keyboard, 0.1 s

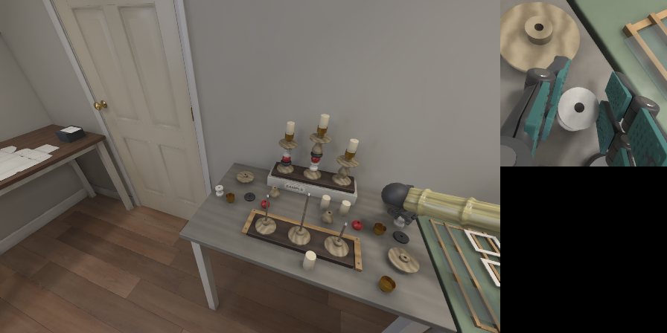R 629 637 559, 62 73 29, 42 0 -91, 37. Base. Camera 695, 0 58 82, 100 0 0

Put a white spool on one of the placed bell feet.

> x10
